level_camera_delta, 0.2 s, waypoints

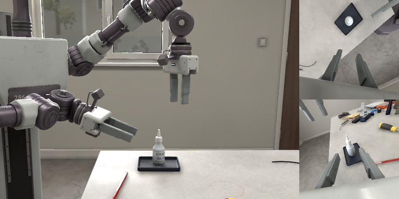R -45 226 773, 93 34 -13, -14 0 -99, 55. L 89 143 830, 0 100 0, -55 0 83, 40. Camera 311, 0 16 99, 100 -1 0

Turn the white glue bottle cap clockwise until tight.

done
